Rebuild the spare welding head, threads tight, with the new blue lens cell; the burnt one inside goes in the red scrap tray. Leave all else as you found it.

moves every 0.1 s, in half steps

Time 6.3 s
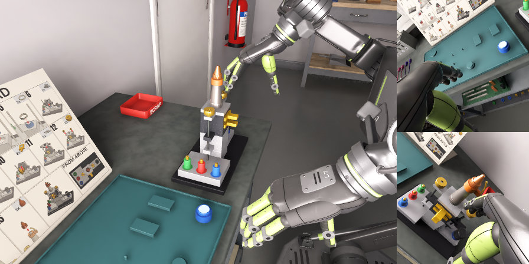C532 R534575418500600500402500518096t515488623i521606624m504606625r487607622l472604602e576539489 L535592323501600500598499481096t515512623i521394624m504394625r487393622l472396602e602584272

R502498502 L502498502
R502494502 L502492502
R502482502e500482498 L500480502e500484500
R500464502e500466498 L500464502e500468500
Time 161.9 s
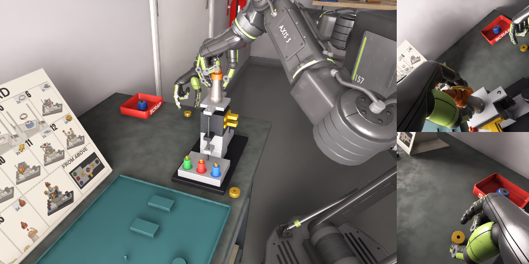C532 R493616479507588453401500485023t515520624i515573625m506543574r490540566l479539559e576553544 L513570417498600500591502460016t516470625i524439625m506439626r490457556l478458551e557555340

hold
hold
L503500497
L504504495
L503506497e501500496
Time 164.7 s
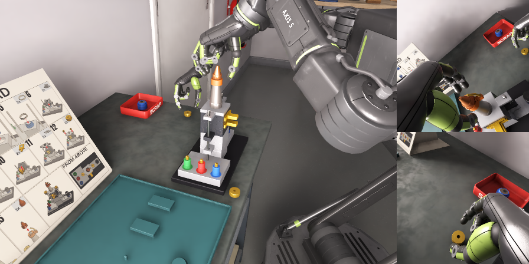C532 R493617479507588453401500485023t515520624i515573625m506543574r490540566l479539559e576552544 L513561417498600500592502460045t515483625i524424625m506423625r490459566l478461559e557549341

L503452499l501500501
L503472499
hold
hold
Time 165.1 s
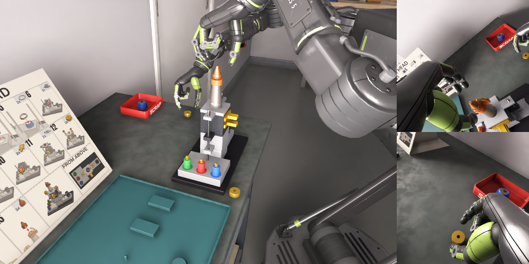C532 R493617479507588453401500485023t515520624i515573625m506543574r490540566l479539559e576552544 L513555417498600500592502460045t515483625i524424625m506423625r490459566l479461560e557545342

hold
Li500498501m500501500
Lt499506501i498491502m499509497
Lt499517501i495481501m499525479
Lt500525499i494476498m500532459
Lt500523497i493480496m500521460
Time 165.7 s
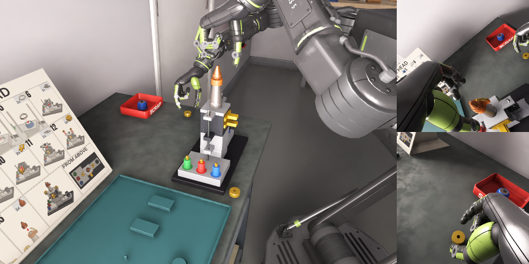C532 R493617479507588453401500485023t515520624i515573625m506543574r490540566l479539559e576552544 L513555417498600500592502460056t514499626i520406627m505448605r490459566l479461560e557545342

Lm501509474
Lt500506498m501500488
Lm501501493
hold
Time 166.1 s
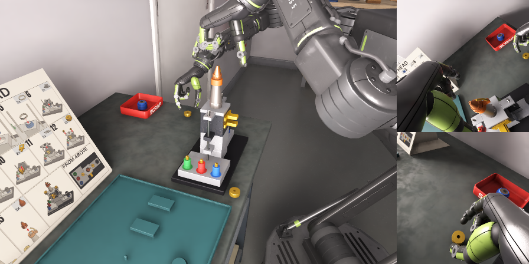C532 R493617479507588453401500485023t515520624i515573625m506543574r490540566l479539559e576552544 L513555417498600500592502460072t515512623i515395623m506456577r490459566l479461560e557545342

hold
hold
hold
hold
L510498469504488501500t500486502i500515502
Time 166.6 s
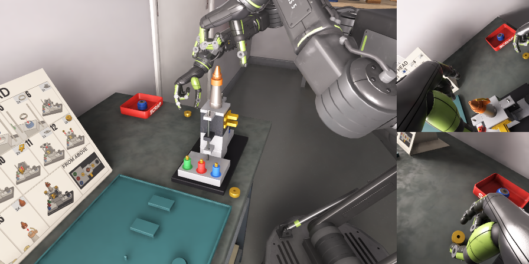C532 R493617479507588453401500485023t515520624i515573625m506543574r490540566l479539559e576552544 L513555417498600500592502461071t515512623i515395624m507457575r490459566l479461560e557545342

L518500443510474503500t500482502i500519502
L524506430513468504500t500484501
L524514430514468502500t500489500i500512500
L523524434512468502500t500489500i500512500
